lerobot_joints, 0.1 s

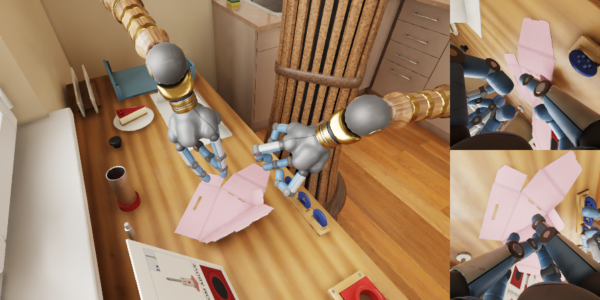R joints 46 72 -108 98 79 -63 -23, 646 -128 125, -2 27 -96, 24 93 26, 0, tips 0 26 162, 25 5 188, -1 34 190, -32 3 190. L joints 63 38 -101 106 65 -64 -14, 567 0 100, 5 -66 -75, -57 60 -57, 15, tips 0 0 179, 34 0 132, 0 -34 132, -34 0 132. Torso joints 548. Base. Camera 1064 135 646, -64 -34 -69, -44 90 -4
{"right_j1.pos": 46.4, "right_j2.pos": 71.8, "right_j3.pos": -107.8, "right_j4.pos": 98.1, "right_j5.pos": 79.4, "right_j6.pos": -63.3, "right_j7.pos": -22.8, "right_grip.pos": 0, "right_thumb_x.pos": 0.0, "right_thumb_y.pos": 25.6, "right_thumb_z.pos": 162.2, "right_index_x.pos": 24.7, "right_index_y.pos": 5.3, "right_index_z.pos": 188.3, "right_middle_x.pos": -0.9, "right_middle_y.pos": 34.2, "right_middle_z.pos": 189.9, "right_ring_x.pos": -31.7, "right_ring_y.pos": 3.3, "right_ring_z.pos": 189.6, "left_j1.pos": 63.3, "left_j2.pos": 37.8, "left_j3.pos": -101.2, "left_j4.pos": 105.5, "left_j5.pos": 65.3, "left_j6.pos": -64.5, "left_j7.pos": -14.3, "left_grip.pos": 8, "left_thumb_x.pos": 0.0, "left_thumb_y.pos": 0.0, "left_thumb_z.pos": 179.0, "left_index_x.pos": 34.0, "left_index_y.pos": -0.3, "left_index_z.pos": 132.2, "left_middle_x.pos": 0.2, "left_middle_y.pos": -34.5, "left_middle_z.pos": 132.2, "left_ring_x.pos": -34.0, "left_ring_y.pos": -0.4, "left_ring_z.pos": 132.4, "t1.pos": 547.6, "forward.pos": 0.0, "left.pos": 0.0, "turn_left.pos": 0.0}

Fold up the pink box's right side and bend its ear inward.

{"right_j1.pos": 48.4, "right_j2.pos": 71.1, "right_j3.pos": -107.4, "right_j4.pos": 95.8, "right_j5.pos": 84.5, "right_j6.pos": -63.2, "right_j7.pos": -37.8, "right_grip.pos": 0, "right_thumb_x.pos": 0.0, "right_thumb_y.pos": 27.6, "right_thumb_z.pos": 160.4, "right_index_x.pos": 32.9, "right_index_y.pos": 5.4, "right_index_z.pos": 190.1, "right_middle_x.pos": -0.9, "right_middle_y.pos": 32.3, "right_middle_z.pos": 189.7, "right_ring_x.pos": -32.5, "right_ring_y.pos": 3.5, "right_ring_z.pos": 189.6, "left_j1.pos": 62.9, "left_j2.pos": 37.0, "left_j3.pos": -103.3, "left_j4.pos": 108.5, "left_j5.pos": 55.3, "left_j6.pos": -65.1, "left_j7.pos": -5.7, "left_grip.pos": 8, "left_thumb_x.pos": 0.0, "left_thumb_y.pos": 0.0, "left_thumb_z.pos": 179.0, "left_index_x.pos": 34.2, "left_index_y.pos": -0.4, "left_index_z.pos": 132.1, "left_middle_x.pos": 0.2, "left_middle_y.pos": -34.6, "left_middle_z.pos": 132.1, "left_ring_x.pos": -33.9, "left_ring_y.pos": -0.4, "left_ring_z.pos": 132.4, "t1.pos": 547.7, "forward.pos": -0.1, "left.pos": 0.0, "turn_left.pos": 0.0}
